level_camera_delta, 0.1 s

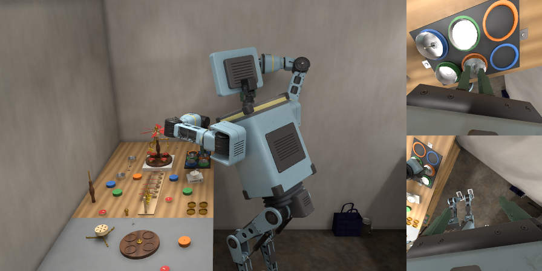R 268 592 2066, 0 100 0, 73 0 69, 110. L -24 919 1975, -1 100 -1, 53 1 85, 18. Base. Camera 1779, -1 38 93, 100 3 0

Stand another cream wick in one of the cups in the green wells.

R500500500 L490468476500498500516 B500500500
